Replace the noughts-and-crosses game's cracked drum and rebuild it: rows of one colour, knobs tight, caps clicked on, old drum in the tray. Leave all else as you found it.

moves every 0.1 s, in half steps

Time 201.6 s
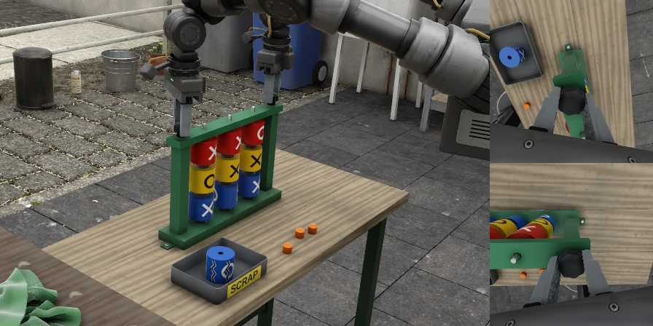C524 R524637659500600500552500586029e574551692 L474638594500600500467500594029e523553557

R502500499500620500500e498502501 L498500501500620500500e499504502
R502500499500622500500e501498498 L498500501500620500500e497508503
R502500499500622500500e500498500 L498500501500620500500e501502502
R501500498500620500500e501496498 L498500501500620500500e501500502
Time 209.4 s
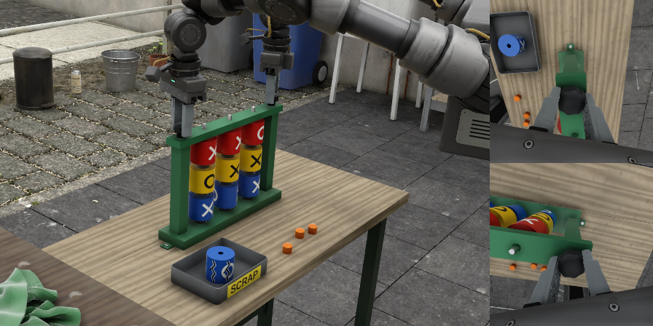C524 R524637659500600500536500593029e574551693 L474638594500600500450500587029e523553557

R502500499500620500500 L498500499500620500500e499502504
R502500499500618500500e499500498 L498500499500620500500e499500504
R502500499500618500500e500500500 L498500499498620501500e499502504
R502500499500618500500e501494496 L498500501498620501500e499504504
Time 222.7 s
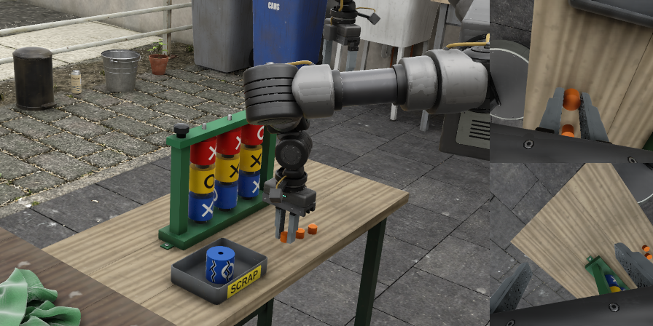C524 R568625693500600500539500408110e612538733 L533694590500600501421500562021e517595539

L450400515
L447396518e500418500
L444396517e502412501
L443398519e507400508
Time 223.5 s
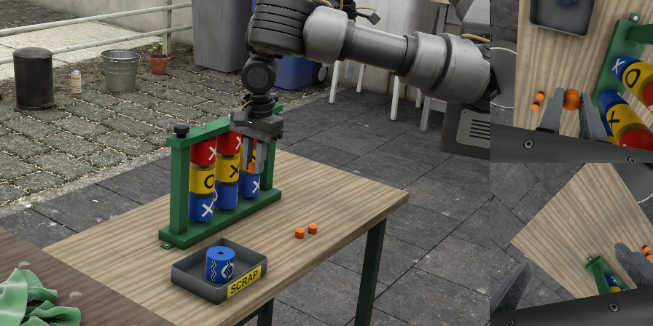C524 R568625693500600500539500408110e611538733 L512655596500600500421500562021e519564540

L432406524e521424536
L428412532
L423420537
L417440543
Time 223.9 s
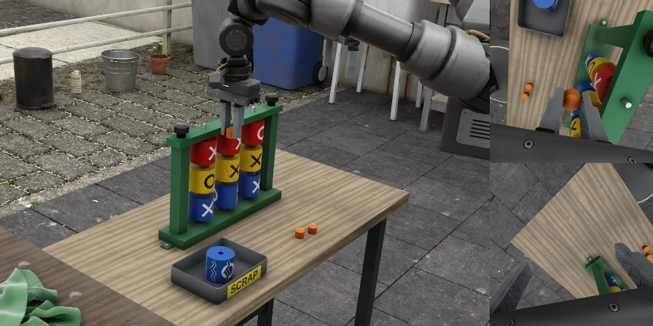C524 R568625693500600500539500408110e611538733 L498638602501600500421500561021e522552548

L417460545
L436484536
L459500523
L482508510
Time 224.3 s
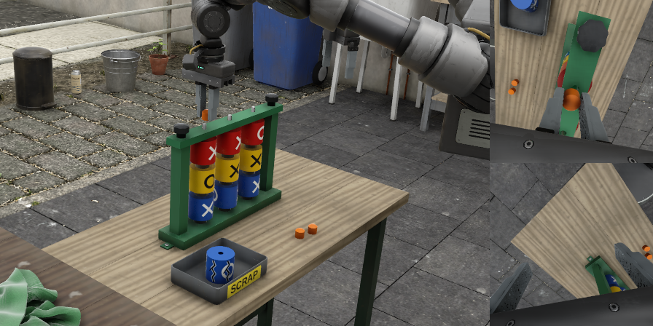C524 R568625694500600500539500408110e611538733 L485634609501600500421500561021e524552561

L494504502
hold
hold
hold
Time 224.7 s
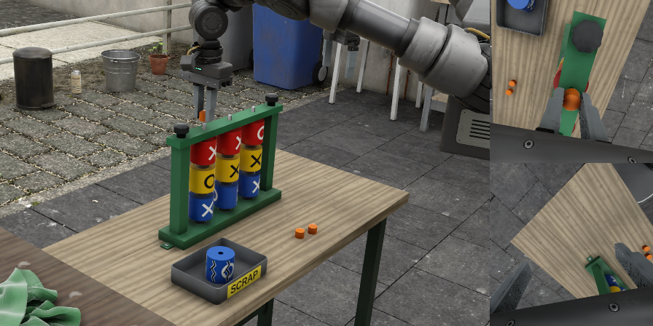C524 R568625693500600500539500408110e611538733 L485634609500600500421500561021e524552562

L501502502
L502506499
L502512499
L500514500
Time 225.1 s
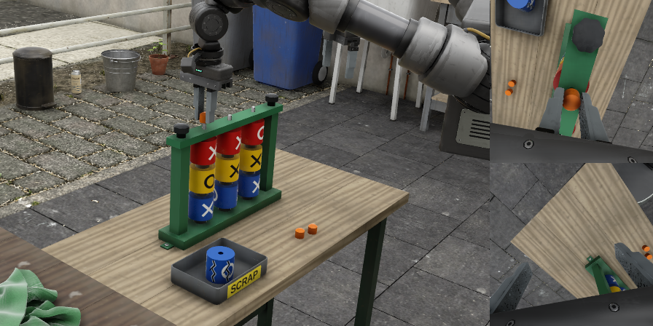C524 R568625693500600500539500408110e611538733 L485635609500600500421500561021e524553562

L500518500
L500518500
L502516499
L500510500
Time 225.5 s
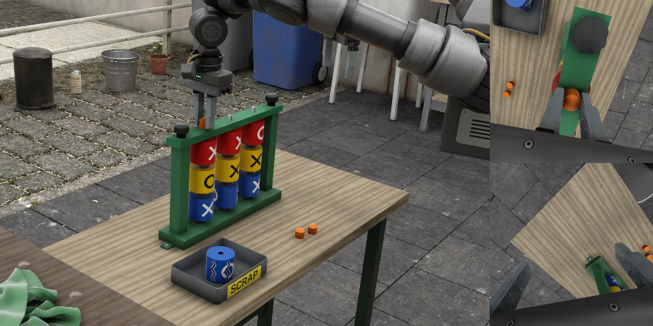C524 R568625693500600500539500408110e611538733 L485639609500600500421500561021e523555562

L500504500
hold
L500502500
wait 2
L500502500500500500515
hold
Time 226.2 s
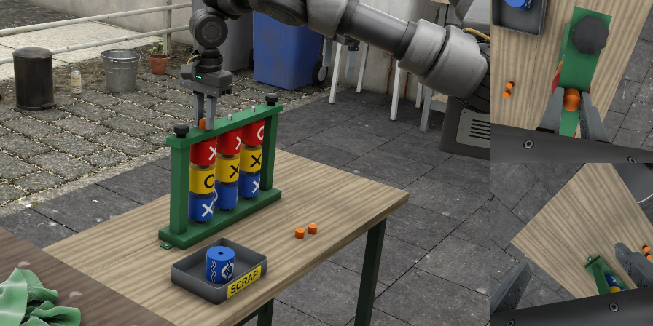C524 R568625693500600500539500408110e611538733 L485639609500600500421500561026e523555562

hold
hold
L500490500
L502474499
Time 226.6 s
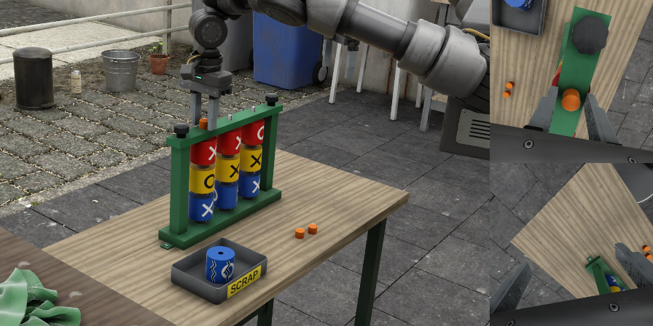C524 R568625693500600500539500408110e611538733 L485638609500600500421500561036e523555562

L506456498
L516446499e515456495
L539462499e516452483
L568494498e509466466
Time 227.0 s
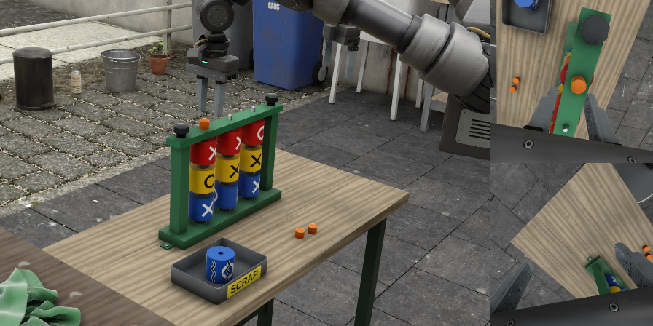C524 R568625693500600500539500408110e611538733 L489630609500600500421500561036e525548560

L590534494
L598558494
L599576496
L595584497
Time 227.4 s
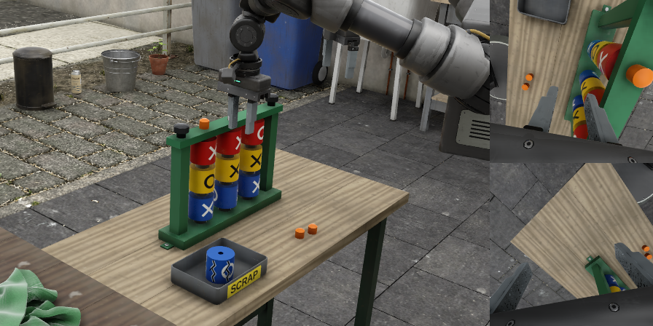C524 R568625693500600500539500408110e612538733 L508642608500600500421500561036e523550553

L589592499499502498508
L585594498e484552509
L580598497
L578600496500500500500
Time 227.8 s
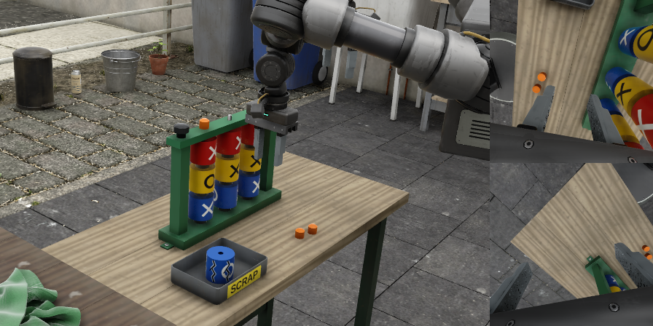C524 R568625693500600500539500408110e612538733 L524660608500600500421500562044e520560554

L574604497
L572606497
L568606498
L566602497e498578536
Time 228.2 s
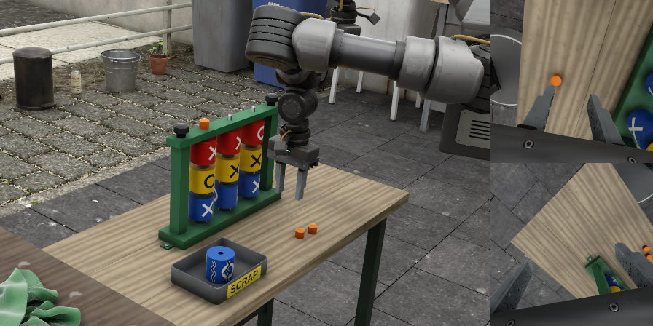C524 R568625693500600500539500408110e612538733 L537680608500600500421500562044e518576559

L556590498
L539568497
L521542500
hold
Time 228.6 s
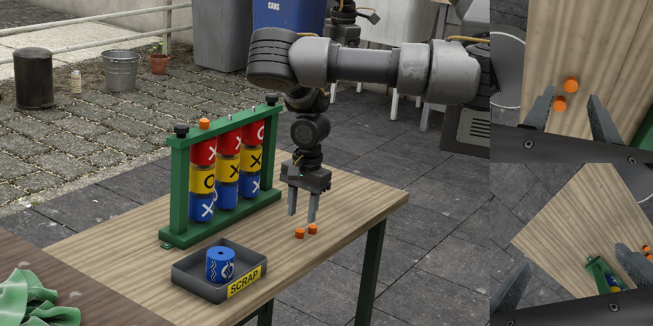C524 R568625693500600500539500408110e611537734 L544692608500600500421500562044e518587564

L502504499
hold
hold
L500512500
L500526500
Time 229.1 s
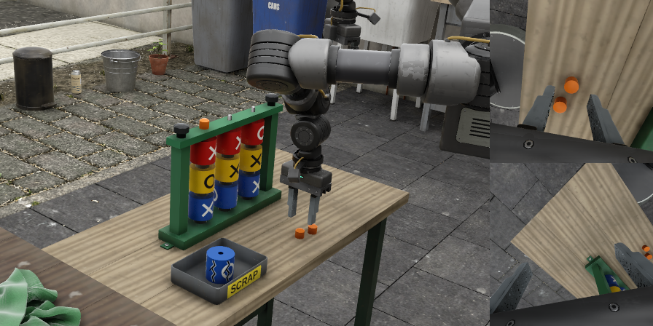C524 R568625693500600500539500408110e611537734 L544693608500600500421500562044e518588565

L499544498
L499552498
L499546498
L500528500501500502465
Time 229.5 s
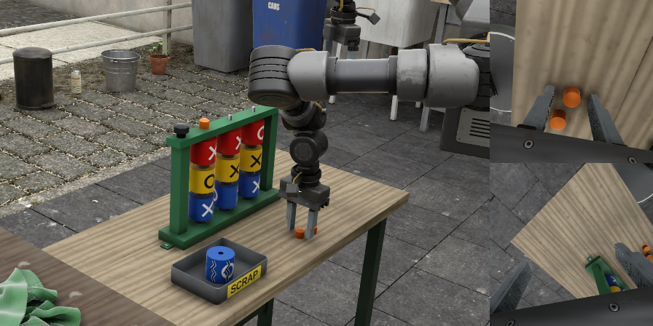C524 R568625693500600500539500408110e611537734 L544702607500600500421500562044e519596565

L500512500
L502506501500500500500
L500502500
hold
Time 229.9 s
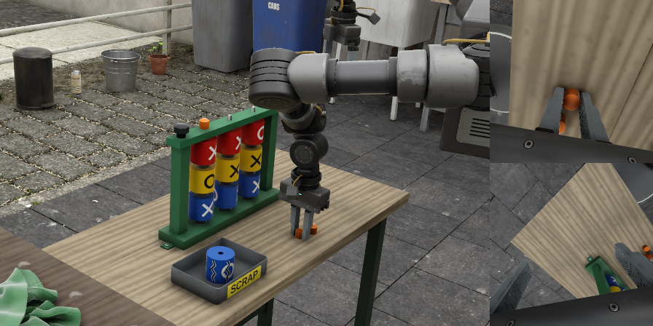C524 R568625693500600500539500408110e611537734 L544703608500600500421500562021e519597565

hold
hold
hold
L500484500
L496464501
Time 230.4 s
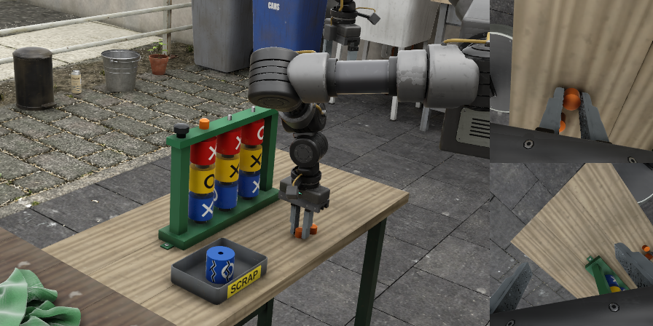C524 R568625693500600500539500408110e611537734 L544701608500600500421500562021e519597565

L483432507e492438494
L470410511e491420492
L456392515e497406490
L451388517
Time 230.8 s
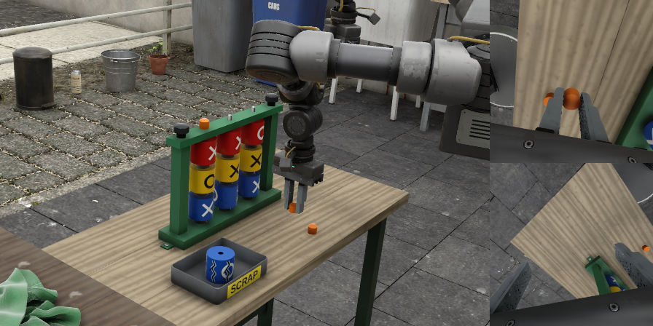C524 R568625693500600500539500408110e611538733 L538684610500600500421500562021e518583563

L445384518
L445386518
L443386519
L444388521e516418491
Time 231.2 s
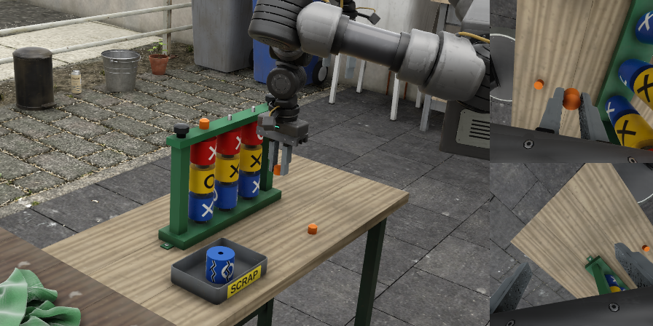C524 R568625693500600500539500408110e611538733 L527663613500600500421500562021e519567560

L440390524e520422498
L435392528e523428506
L430398531e524440516
L425406535e526448530
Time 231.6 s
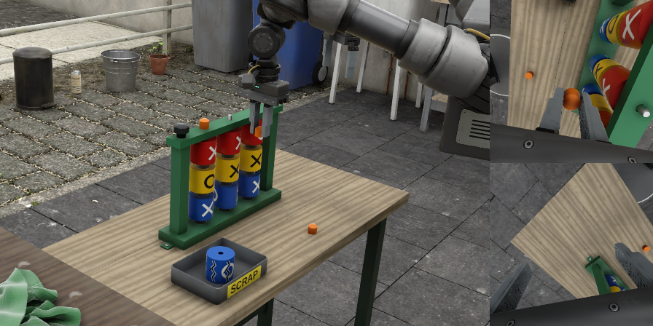C524 R568625693500600500539500408110e612538733 L515642618500600500421500562021e523553560

L419426543e525464549
L416446548e526480565
L433474541
L454496528
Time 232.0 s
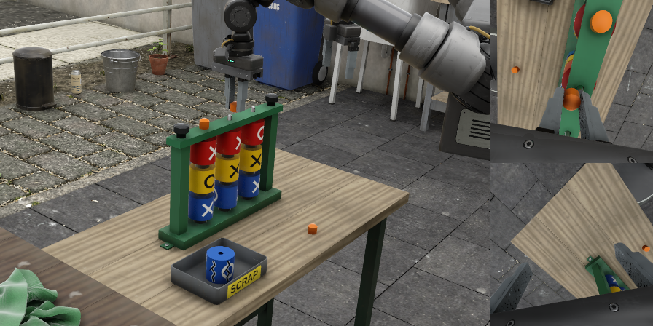C524 R568625694500600500539500408110e611538733 L501633626501600500421501562021e528548571

L479508513
hold
hold
hold
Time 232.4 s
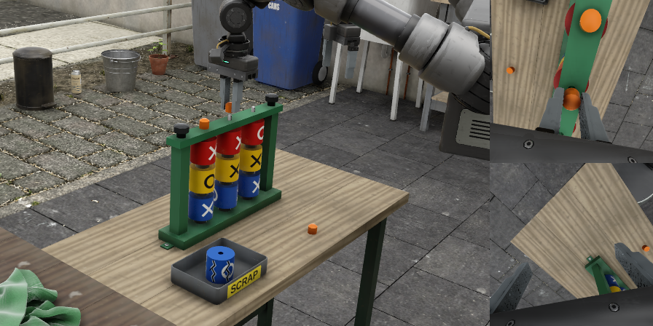C524 R568625693500600500539500408110e611538733 L499634627500600500421500562021e528549574

hold
L500502500
L500506500
L500510500
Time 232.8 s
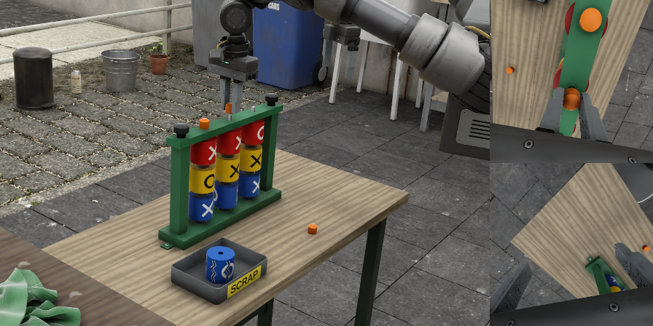C524 R568625693500600500539500408110e611538733 L499635627500600500421500562021e528550574

L500514500
L500516500
L500518500
L500516500
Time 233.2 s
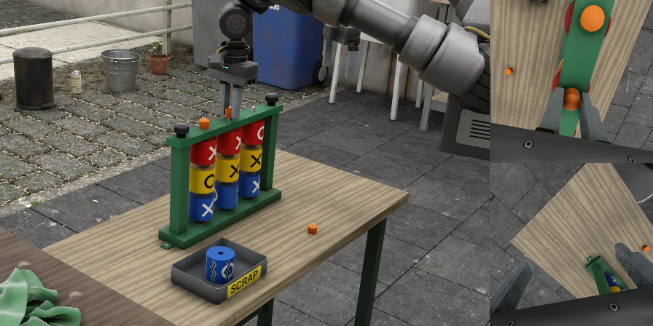C524 R568625693500600500539500408110e611538733 L499638627500600500421500562021e527552574

L500512500
hold
hold
L500502500500498500515
hold
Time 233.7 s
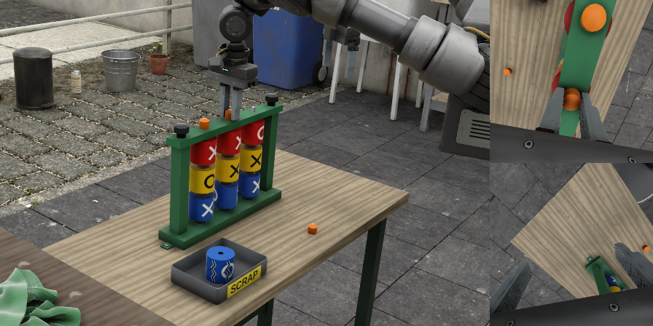C524 R568625693500600500539500408110e611538733 L499639627500600500421500561025e527552574

L500502500500500500500
hold
L502496499
L502482499
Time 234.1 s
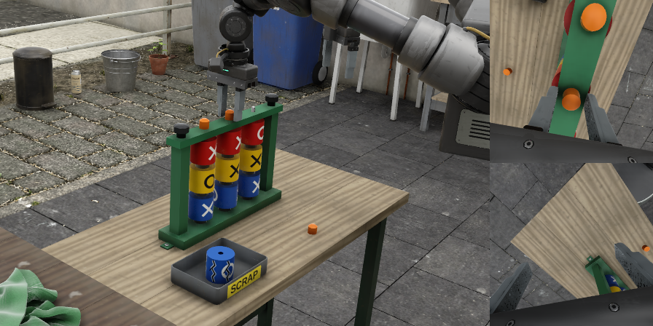C524 R568625693500600500539500408110e611538733 L499639627500600500421500562036e527553574

L502468499
L512460497
L529464491
L564480483
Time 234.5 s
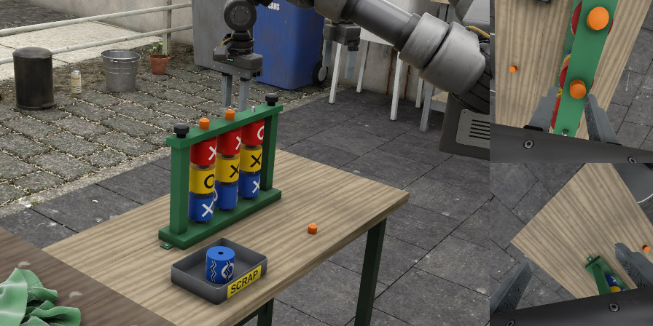C524 R568625693500600500539500408110e611538733 L502632626500600500421500562036e528548572

L591498475
L609524472e488498451
L604544471500500500508e485512465
L596570473e482532482
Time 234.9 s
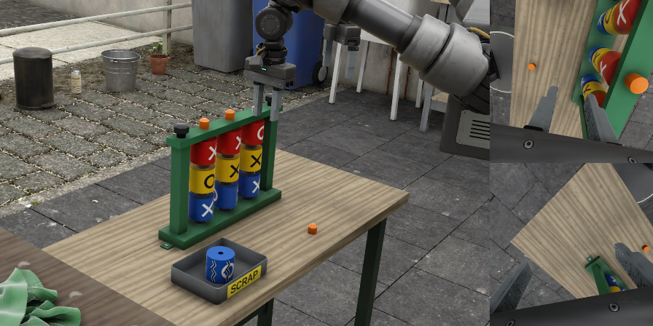C524 R568625693500600500539500408110e612538733 L522637621499600500421499562038e526547564

L586586479e480546496
L574598482
L566602483
L560606484
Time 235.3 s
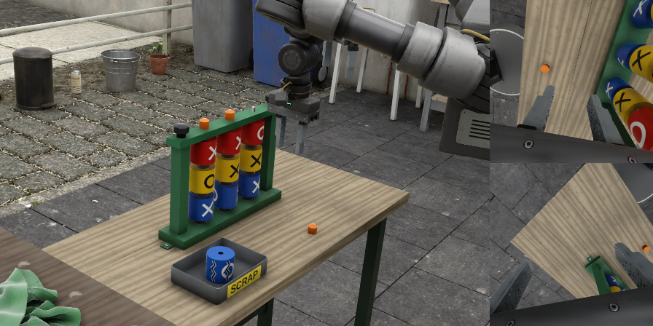C524 R568625693500600500539500408110e612538733 L536656618499600500421500561044e522558564

L556608485
L554610486
L554612486
L550608487e497586526
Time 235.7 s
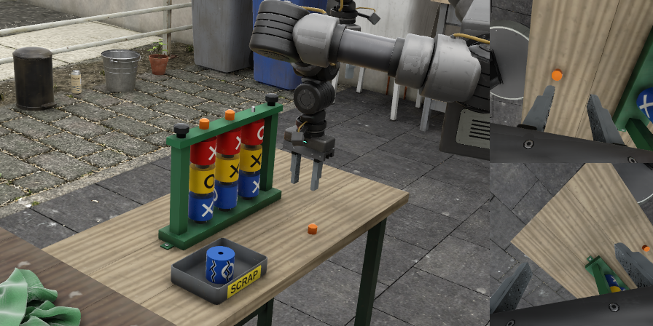C524 R568625693500600500539500408110e611538733 L546677615500600500421500561044e520575569

L546602486e502582527
L535580490e503566516
L523556493e503546512
L510528499e502522506
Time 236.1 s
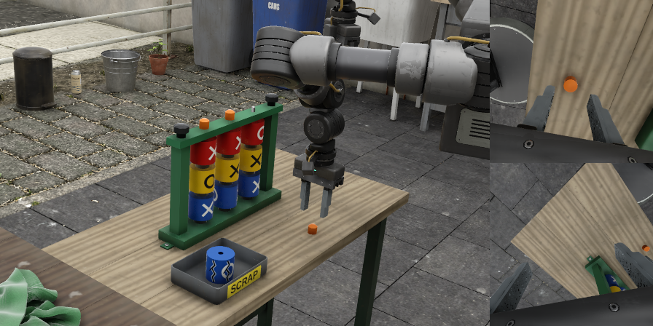C524 R568625693500600500539500408110e611538733 L552691614500600500421500561044e521588573

hold
hold
hold
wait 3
L498500499
